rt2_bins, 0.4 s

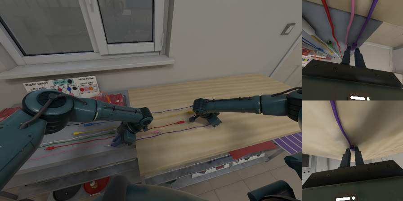R 426 -486 20, -2 -71 -71, 100 -2 -1, 14. L 436 74 21, 1 71 -70, -100 2 1, 14. Base. Head -14 39. Camera 112 -21 516, 75 -19 -63, -25 -97 0

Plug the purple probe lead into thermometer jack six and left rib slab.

0 128 128 123 128 128 128 223 128 128 122 128 128 128 223 128 128 128 128 128
